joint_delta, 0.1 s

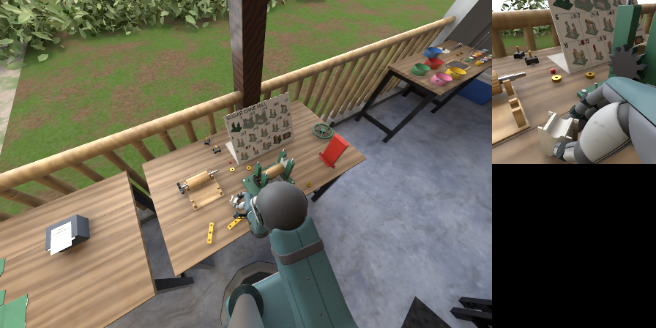R joints -88 61 119 -53 57, 38 539 807, -49 46 -74, 69 73 0, 27, tips 16 24 125, 21 66 126, 4 66 125. Torso joints 689. Base. Head 68 57. Camera -34 238 1627, 20 50 -84, 93 -37 0

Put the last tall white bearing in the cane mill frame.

R500501500500500508t500495500i500505500m500506500 B500500500
